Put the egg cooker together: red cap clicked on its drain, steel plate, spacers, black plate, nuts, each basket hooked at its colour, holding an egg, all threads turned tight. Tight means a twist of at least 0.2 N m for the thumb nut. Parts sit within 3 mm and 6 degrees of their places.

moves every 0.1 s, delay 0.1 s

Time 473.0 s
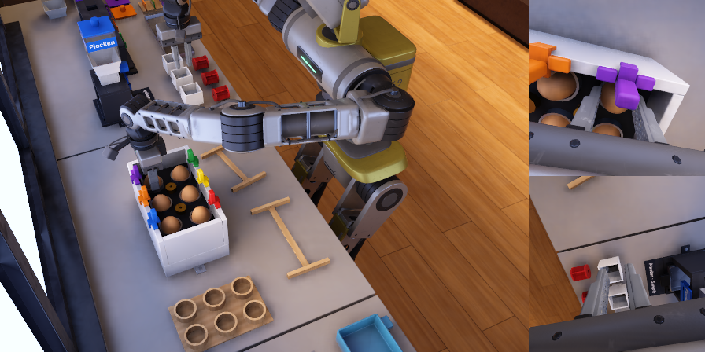C545 R445713573500600500409500459022e483670633 L432739484500600500459500591040e491665448

hold
hold
L500499500
L500492500
L500485500
L504482497
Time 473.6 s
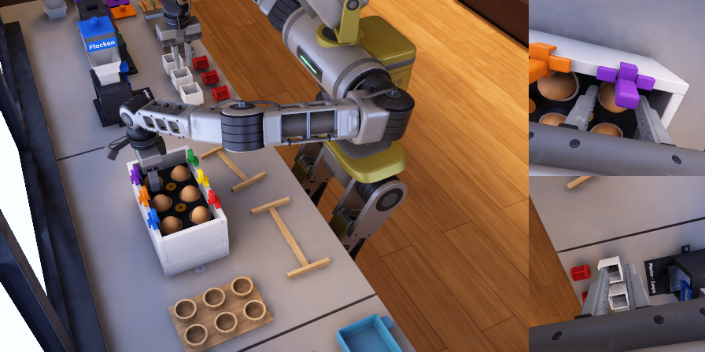C545 R445713573500600500409500459022e483670633 L432738484500600500459500591049e491664448

L509482492500500500505
L519484484
L530485476500500500504
L537485470
L539484468500500500504
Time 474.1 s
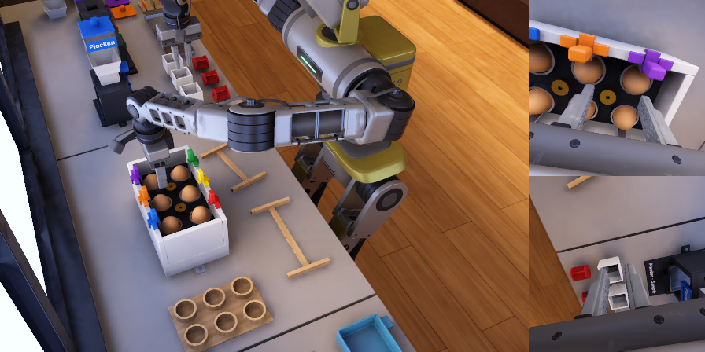C545 R445713573500600499409500459022e483670633 L440729478499600500459500591058e496655437

L540484468
L540485468500500499505e535482464
L540485467e538483467
L541485467500500499504
L541485468
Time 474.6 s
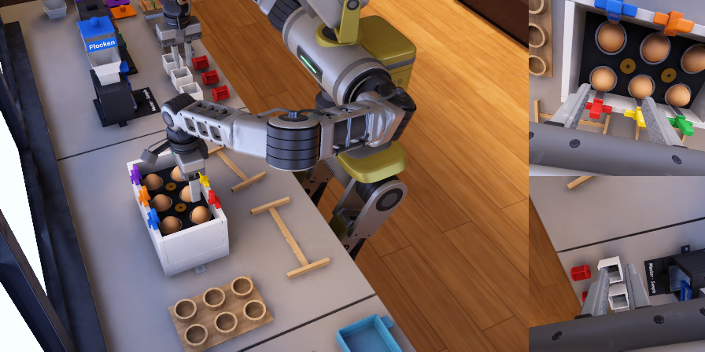C545 R445713573500600499409500459022e483669633 L461720460499600500459500591067e515645416

L540484467500500499505
L540484467
L539485468
L535487472
L529490477500500499503
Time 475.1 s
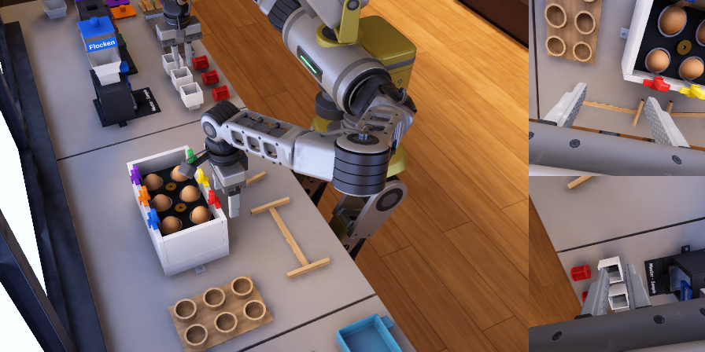C545 R445713573500600499409500459022e483670633 L483712443499600500459499591076e541644401

L520493484
L511495490
L505498495
hold
hold
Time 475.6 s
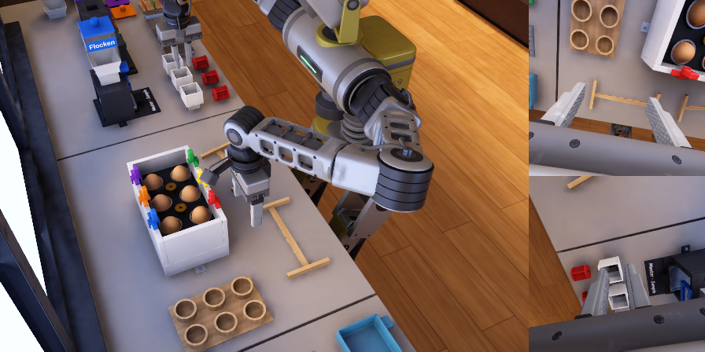C545 R445713573500600500409500459022e483670633 L493708435499600500459499591079e553646396

hold
hold
hold
hold
hold
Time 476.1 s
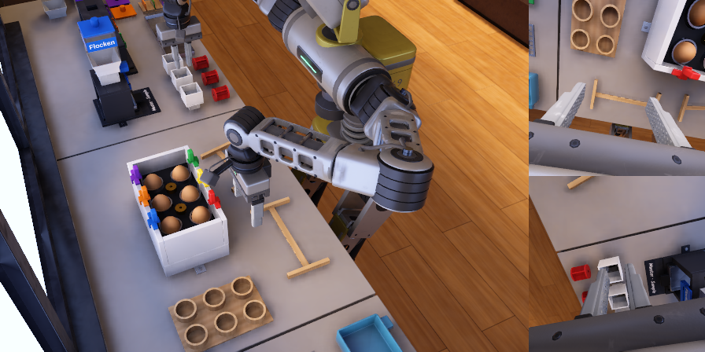C545 R445713573500600500409499459022e483669633 L493708435500600500459500591079e553646396

hold
hold
hold
hold
hold
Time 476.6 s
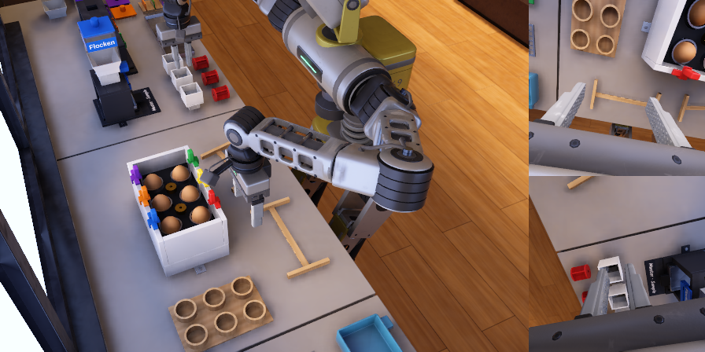C545 R445713573500600500409499459022e483669633 L493708435500600500459500591079e553646396

done
